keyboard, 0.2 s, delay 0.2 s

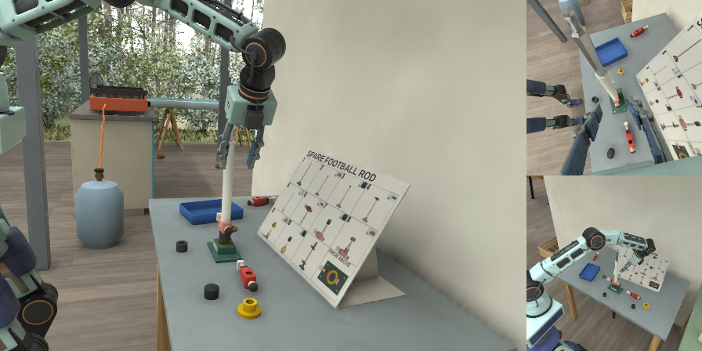R -48 185 917, -16 86 48, 95 0 33, 56. Base. Camera 453, 2 23 97, 100 -7 0

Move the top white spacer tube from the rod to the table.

> a3 r13 w7 i1
